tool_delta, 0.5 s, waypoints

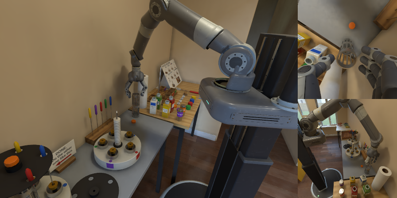R -71 481 1077, 0 100 0, -99 0 -12, 70, tips 0 -47 176, 30 45 178, 0 46 178, -30 45 178. Base. Camera 677, 2 44 90, 100 -5 0

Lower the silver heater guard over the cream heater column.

R501500502499500500497t500504500i500500500m500496500r500500500 B500500500
